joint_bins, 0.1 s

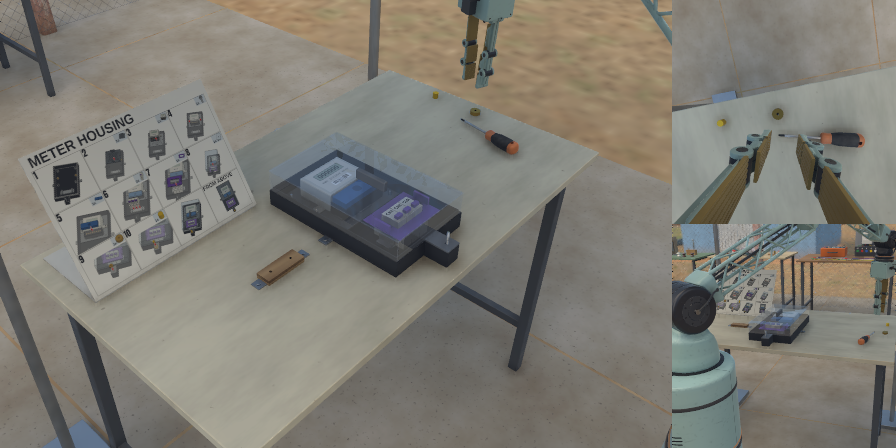R joints 30 62 53 1 66 -101, 927 -513 137, -1 2 -100, -94 34 2, 43. Torso joints 158. Camera 82 963 966, 52 -58 -62, -74 -67 0

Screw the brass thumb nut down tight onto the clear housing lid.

129 133 123 128 129 121 67 128
